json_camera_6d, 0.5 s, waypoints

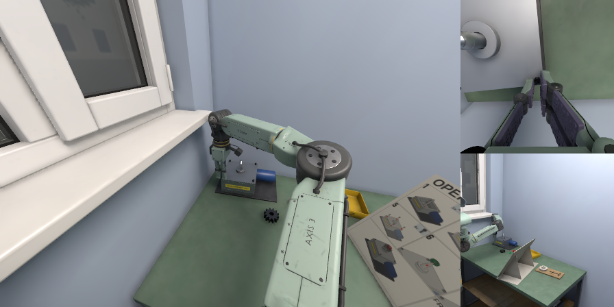R -35 91 695, 0 86 51, -32 48 -82, 9. Base. Camera 535, 0 -86 -51
{"arm": {"position": [-0.035, 0.091, 0.695], "rotation": [0.947, 0.165, -0.276, -0.322, 0.480, -0.816], "gripper": 0.009}, "base": [0.000, 0.000, 0.000]}

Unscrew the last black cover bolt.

{"arm": {"position": [-0.035, 0.092, 0.693], "rotation": [0.976, -0.112, 0.186, 0.217, 0.495, -0.842], "gripper": 0.006}, "base": [0.000, 0.000, 0.000]}
